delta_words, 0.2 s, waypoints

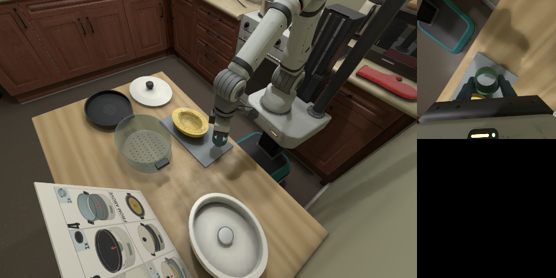R 79 547 429, 0 100 0, -17 0 -98, 54. Base. Camera 1499, 6 79 60, 100 -7 0

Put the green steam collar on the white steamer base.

R right 1 up 22 near 10 close 10 B500500500
